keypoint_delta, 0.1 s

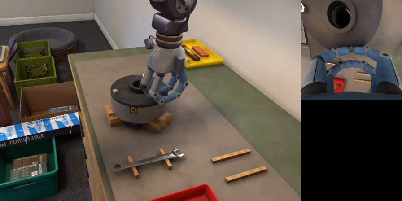R 49 374 564, -1 100 0, 82 0 57, 7, tips 18 -12 131, 18 11 131, -18 6 130, -18 -5 130. Base. Camera 483, 2 56 83, 100 -4 0

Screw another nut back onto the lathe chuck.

R492501498501500510496500485t500509495i500487493m500489493r500512493 B500500500
